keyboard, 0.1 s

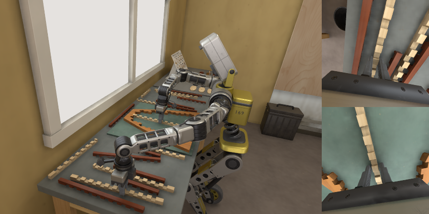R 52 641 1165, -1 100 0, -30 0 -95, 25. L -96 651 594, 0 100 0, 26 0 97, 15. Base. Camera 670, 3 42 91, 100 -8 0

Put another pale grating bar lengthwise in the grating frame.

R> a1 r11 w4 e1 L> d1 r12 w4 x15
